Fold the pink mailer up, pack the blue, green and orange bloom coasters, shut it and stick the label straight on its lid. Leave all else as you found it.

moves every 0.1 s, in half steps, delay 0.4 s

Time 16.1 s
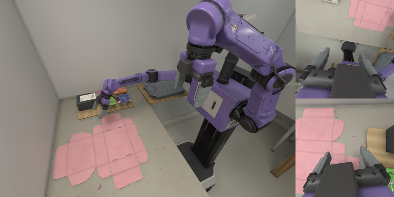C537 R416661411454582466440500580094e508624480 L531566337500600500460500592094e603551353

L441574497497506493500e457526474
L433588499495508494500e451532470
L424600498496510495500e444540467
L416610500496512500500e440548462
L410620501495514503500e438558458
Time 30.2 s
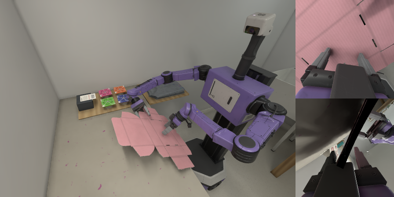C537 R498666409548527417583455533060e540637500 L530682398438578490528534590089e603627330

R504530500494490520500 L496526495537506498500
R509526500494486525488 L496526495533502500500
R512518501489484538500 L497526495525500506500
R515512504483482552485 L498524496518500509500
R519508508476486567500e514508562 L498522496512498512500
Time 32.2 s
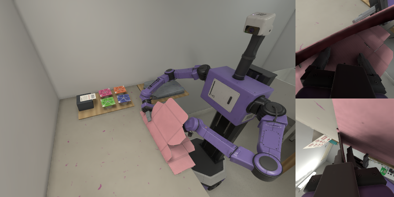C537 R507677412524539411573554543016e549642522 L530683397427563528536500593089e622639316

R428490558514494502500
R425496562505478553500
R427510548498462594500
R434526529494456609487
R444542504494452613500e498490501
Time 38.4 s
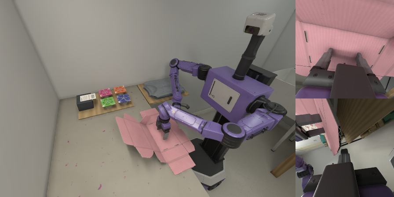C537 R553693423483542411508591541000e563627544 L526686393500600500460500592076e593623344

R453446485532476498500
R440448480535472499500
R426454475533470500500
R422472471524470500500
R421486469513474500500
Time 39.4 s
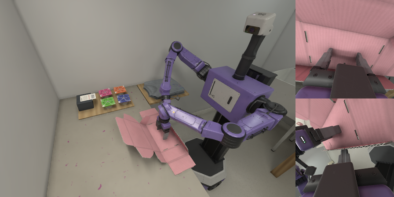C537 R535675417508569428492572569000e552584517 L526686393500600500459500591076e593623344

R547502529497516499500
R550514545
R540522561499498498500
R525532572504480500500
R515538579509462500500
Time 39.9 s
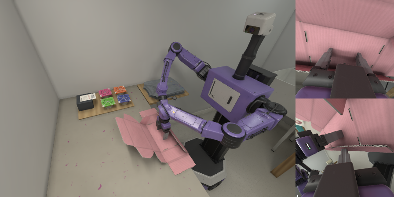C537 R532674416509569429490572569000e551584516 L526686393500600500459500591076e593623344

R502536583512460501500
R486524586509468500500
R479514572506480499500
R484508545
hold
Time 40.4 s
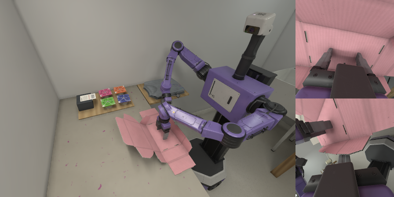C537 R540679429511570430487571569000e557585526 L526686393500600500459500591076e593623344

hold
hold
hold
Re503506507
Re505528524
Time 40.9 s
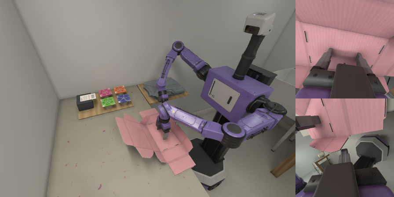C537 R538682442521573435477568569000e560587531 L526686393500600500459500591076e593623344

Re510548540
R497500499e511564548
Re514570549
Re515574546
Re517574541
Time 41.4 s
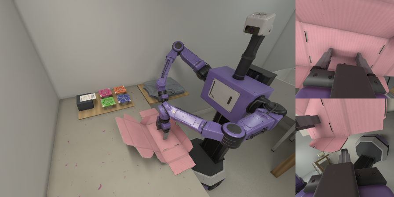C537 R538682442521573435476568569000e560588532 L526686393500600500459500591076e593623344

Re515572533
Re515566526
Re511558519
Re513548518
Re510540513
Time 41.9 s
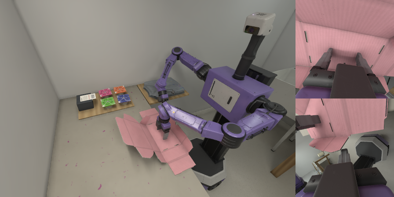C537 R538682442522573435476568569000e563602542 L526686393500600500459500591076e593623344

Re509536509 Le504514498
Re506530508
Re507526506 Le503514501
hold
Re506522504 Le503512501
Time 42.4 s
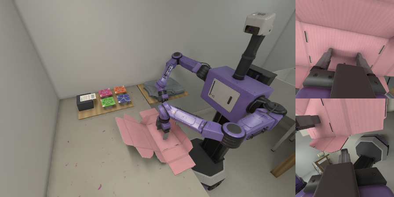C537 R538682442521573435477568569000e565614546 L526686393500600500459500591076e593623344

hold
Re506524504 Le503512501
hold
Re505522502 Le503512501
hold
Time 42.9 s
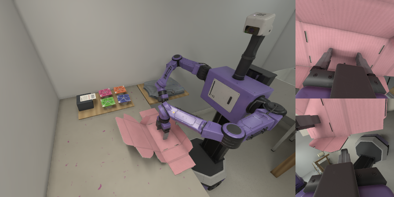C537 R538682442521573435477568569000e567619548 L526686393500600500459500591076e593624344

hold
hold
hold
R481484493
R466470489500498500500
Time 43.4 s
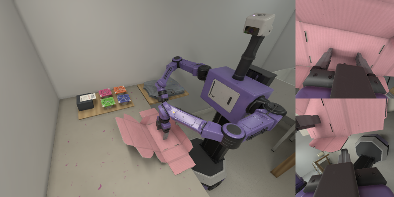C537 R538682442522573435477568569000e568624548 L526686393500600500459500591076e593624344

R447468481503494501500
R436482473508490503500
R433486456511490504500
R439486440512490503500
R460482424510492502500
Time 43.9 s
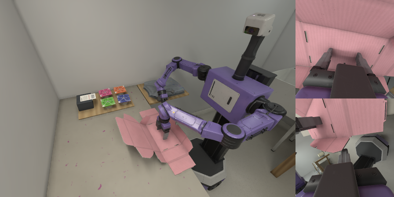C537 R536679442521573435476568569000e567624547 L526686393500600500459500591076e593624344

R482484416506492504500e444510429
R508490414
R529500420501498502500
R548512433
R557518448
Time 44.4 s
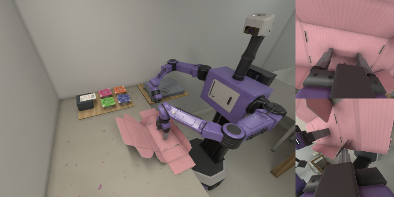C537 R524675432525578442470563572000e554625535 L526686393500600500460500591076e593624344

R543516469
R523506487
R499484498
R484460503e499494498
R473436504
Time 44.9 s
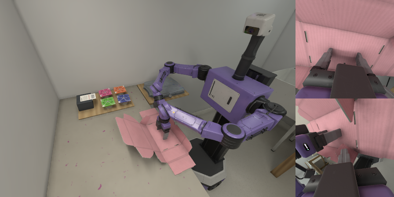C537 R529675418525579444468561572000e547627525 L526686393500600500460500591076e593624344

R467426505503500501500 L500518500
R463434502508500503500 L501496497
R462452498513500505511 L502466495
R461472496516500506500 L507426486500500500500e507462481
R464484495519500508525e487486477 L510392473503498501487e515448471
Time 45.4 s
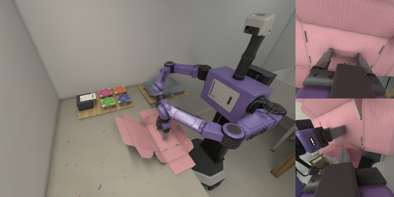C537 R532670416525579444468562572000e547626525 L526686393500600500460500591076e593624344

R472496487526500512500e474478446 L517388457509496505500e532454447
R476508474537500518515e471468425 L522400434519494508485e555470419
R486526447553500524500e464452382 L529426407535490517500e589500385
R495544429567500530520e467448341 L535452382548486522475e619532368
R504566425566500531500e478462331 L532476366558478524500e636552376
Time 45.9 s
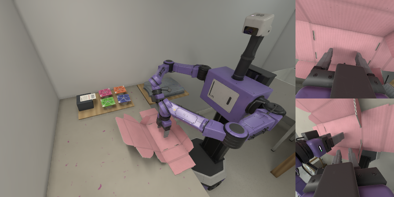C537 R524660416522584451466554577025e544620520 L526676391500600500459500591063e594619341

R509580434555500527516e491486349 L519492358561468522476e632558400
R508592456533500518500e499514399 L499506357562454515500e615554430
R505592478e500532445 L479518362561444507500e586546457
R501580493e499536478 L466526368557440499500e558540477
R501562497e499532494 L463528380551442496500e537534489
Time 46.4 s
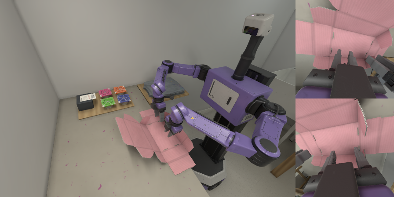C537 R521666405507599486460516590060e537612495 L532661372487596525454472584023e613619319

R502546499 L474520417534460497500
R502534499 L487510458517478499500
R503522501
L500502500
L498504501500500500500
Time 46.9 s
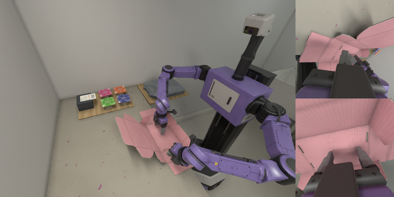C537 R522683400500600500459500591076e537617481 L528664343466577554431441542000e631629309

hold
hold
hold
hold
L497502499
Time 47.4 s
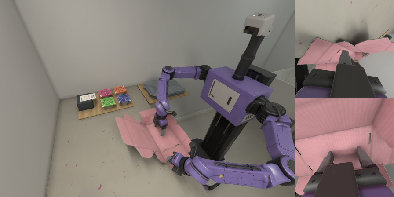C537 R522686399499600500459500591075e537618481 L527665337461573556428438531000e632631309

L496502500
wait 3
L469524486
L442546475
R501518502 L424566474
L428568488
L444564513e443526543
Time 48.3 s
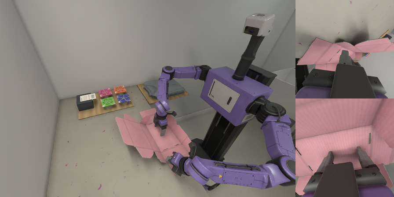C537 R522686399499600500459500591075e537618481 L527666338461573556428438531000e632631309

L461556534e462526531
L475544541e481524520
L487530537498500501500
L511508528496504502500
L533488524495510504500
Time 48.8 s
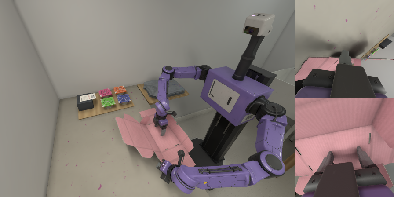C537 R522686399499600500459500591075e537618481 L515677335462573557428438531000e618634317

L554478521487526510500
L561474526481542516500
L557470542476556520500e528490480
L544462556476558520500e511490490
L523460571479554521500e492492502
